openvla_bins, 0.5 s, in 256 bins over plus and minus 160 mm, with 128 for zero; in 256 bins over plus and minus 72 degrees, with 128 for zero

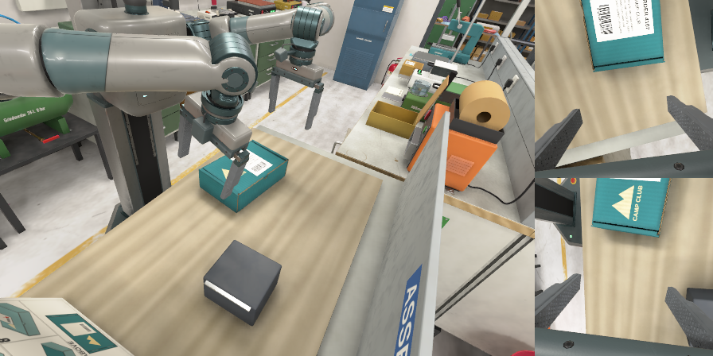R -137 -14 602, -32 60 73, 72 65 -22, 128. L 70 -193 858, -12 76 64, -78 -47 41, 128. Base. Camera 584, 12 -76 -64

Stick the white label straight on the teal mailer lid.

done
